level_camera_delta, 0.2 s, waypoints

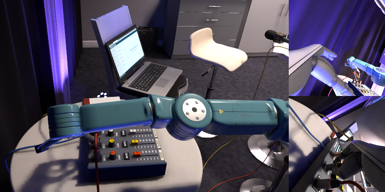R -105 529 587, 36 91 22, -20 -15 97, 2, tips 9 36 122, 15 61 127, 7 45 62. L 245 405 145, -35 13 93, 87 41 27, 96, tips 15 12 123, 21 -106 124, 4 -106 125. Camera 1533, 4 54 84, 100 -8 0

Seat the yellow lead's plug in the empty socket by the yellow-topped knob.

R498510498499499499498t509523491i507465484m500500500 L498500500500500500500
